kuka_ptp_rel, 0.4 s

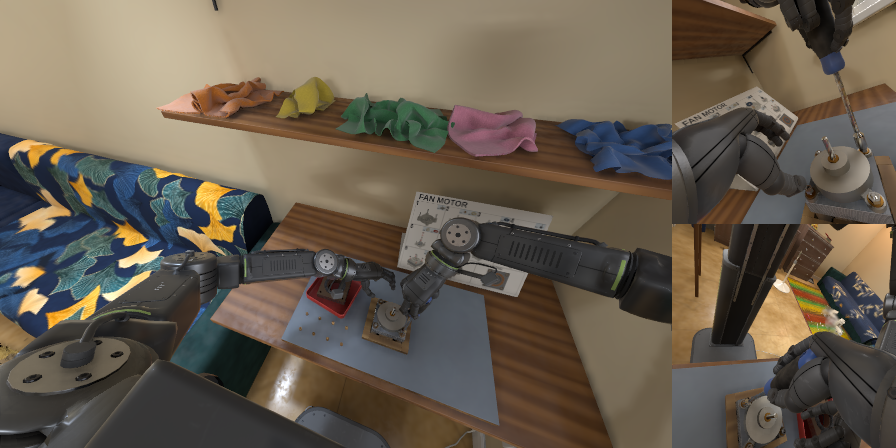R joints 88 32 -108 98 122 -70 -82, 400 -78 248, -3 -13 -99, -74 67 -7, 19, tips 12 22 104, 20 52 105, 5 56 105, -9 36 47, -18 35 43. L joints 44 38 -78 90 115 -18 -49, 477 7 152, -2 -52 -85, -52 73 -43, 49, tips 13 -8 104, 20 -70 106, 5 -70 105, -8 -34 55, -18 -33 50. Torso joints 841. Base. Camera 131 27 753, 66 23 -71, 33 -94 0

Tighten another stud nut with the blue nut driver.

R: PTP_REL {A1 -0.74, A2 -0.07, A3 -0.18, A4 -0.30, A5 -0.47, A6 0.80, A7 0.30}
R: GRIP(2.9)
R: SET_thumb({thumb_x 1.7, thumb_y 11.8, thumb_z -4.9})
R: SET_index({index_x -0.4, index_y -4.8, index_z -1.3})
R: SET_middle({middle_x 0.0, middle_y -6.8, middle_z -3.1})
L: GRIP(49.6)
